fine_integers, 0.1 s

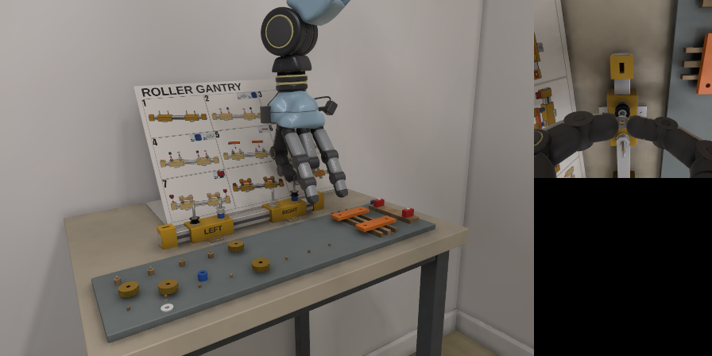R 700 -474 68, 0 0 -100, -59 81 1, 7, tips 0 -17 158, 30 112 167, 0 14 160, -30 112 167. Camera 618 261 272, 18 -95 -26, -98 -17 -5
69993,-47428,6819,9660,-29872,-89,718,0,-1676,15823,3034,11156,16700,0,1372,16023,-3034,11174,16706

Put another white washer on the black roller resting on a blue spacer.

69922,-47389,6094,9663,-29872,-82,0,0,-1445,15717,3034,11196,16672,0,1073,15861,-3034,11144,16726
